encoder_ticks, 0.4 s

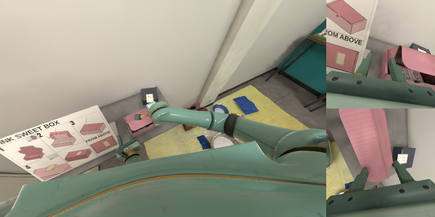R joints 36 18 -72 106 42 -96 -5, 395 13 987, 50 17 -85, 80 28 53, 66. L joints 15 28 -88 100 -14 -123 -25, 315 179 941, 91 34 -25, 36 -93 5, 44. Torso joints 505. Base. Head -10 58. Camera 80 6 1530, 53 -10 -84, -17 -98 1
2452,2252,1230,3259,2521,952,1996,66,2215,2365,1047,3184,1884,654,1764,44,505,0,0,2048,1934,2707

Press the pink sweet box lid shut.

2453,2253,1230,3257,2520,955,1994,66,2270,2428,1133,3380,2072,669,1602,44,505,0,0,2048,1935,2707
